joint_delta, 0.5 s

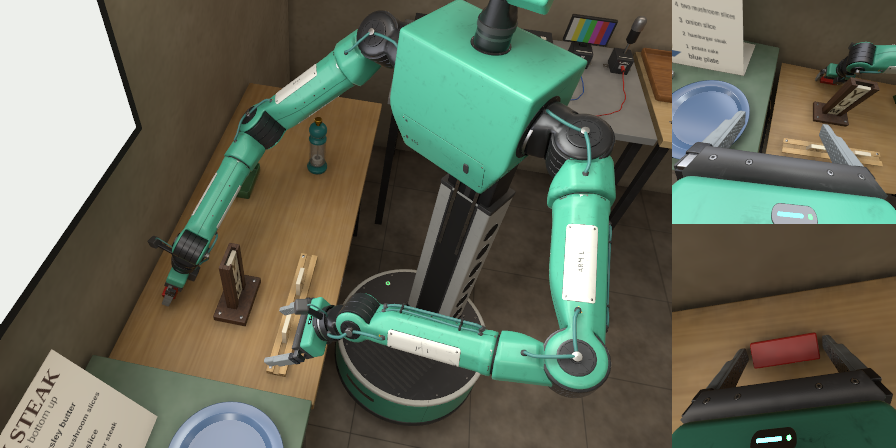R joints 38 33 -57 60 -151 65 84, 667 -415 18, 23 -32 -92, -80 -60 1, 110. L joints 68 36 -92 101 51 -30 -156, 635 15 276, 44 -63 -64, -82 -58 0, 110. Torso joints 840. Base. Camera 953 454 1281, -47 -44 -77, -72 69 5

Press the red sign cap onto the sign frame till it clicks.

R500500500498501499499465 B500500500
